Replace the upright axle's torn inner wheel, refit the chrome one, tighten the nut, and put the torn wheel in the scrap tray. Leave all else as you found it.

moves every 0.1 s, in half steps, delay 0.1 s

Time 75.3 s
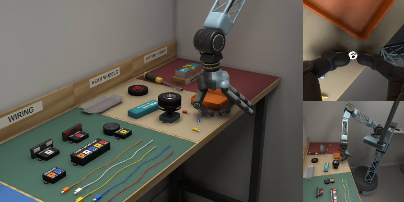C523 R554676632512599499599488491012t500481658i530625657m500516660r470621660e610525682

R502448499501500504500e531460502
R503426500500500507500
R504410502500500510500
R502406499500500510500r500504496
R500410500501500509500r500504496
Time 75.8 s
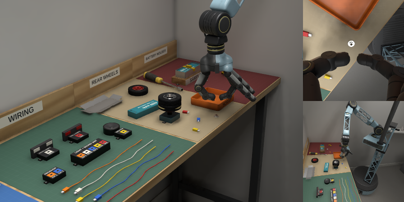C523 R554656632505600500600495491012t500481658i530624657m500516660r470622660e622509681

R500420500500500507500e550446491
R500440500499500506500
R503464500
R500484500
hold
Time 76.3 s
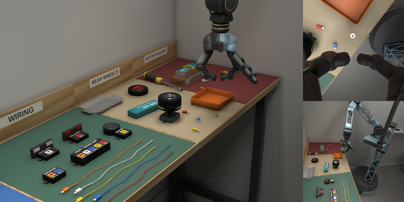C523 R554642632500600500600500491012t500481658i530624657m500516660r470622660e630499679

R500500500500500500500
hold
Rt500500501r500503498
Rt500492508i500496503m500508507r500498501
Rt500472519i500485511m500531519r500489508
Rt500444520i500474517m500550519r500476515
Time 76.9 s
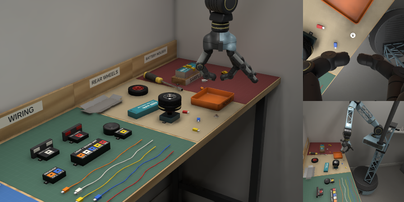C523 R554642632500600500600500491021t500477663i530621660m500521665r470621660e630499679

Rt500438510i500472516m500557510r500473516
Rm500539501r500479511
hold
Rt500489497m500512497
Rt500494498
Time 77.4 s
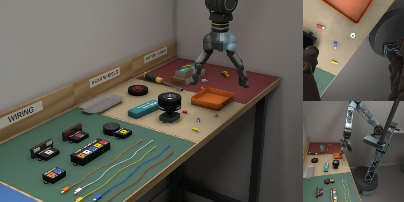C523 R554642632500600500600500491148t500412677i530592677m500584680r470591678e630499679

R498500501t500498499i500497501m500501499r500498501
R489500498500510500500t500504499i500494500m500494499r500494500
R475500496500524500500t500508500i500491500m500491500r500491500
R449498494500542500500t500510500i500490500m500490500r500490500
R429500494500560500500t500510500i500490500m500490500r500490500
